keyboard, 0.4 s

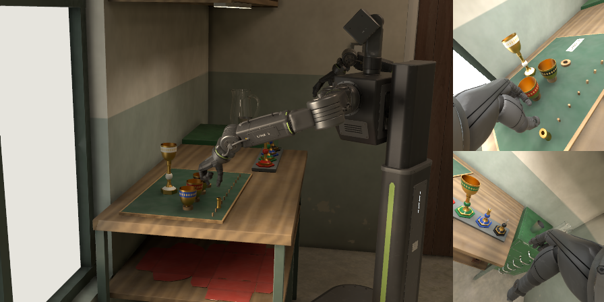R 450 364 2627, 0 100 0, -90 0 43, 81, tips 13 -10 103, 18 89 104, 3 90 105, -11 90 102, -24 88 86. L -37 545 1833, 10 98 19, 87 1 -49, 13, tips 13 -21 104, 13 -57 105, 6 -37 63, -8 -34 55, -18 -33 50. Base. Camera 1394, 0 23 97, 100 -1 0

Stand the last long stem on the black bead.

L> d5 f13 s20
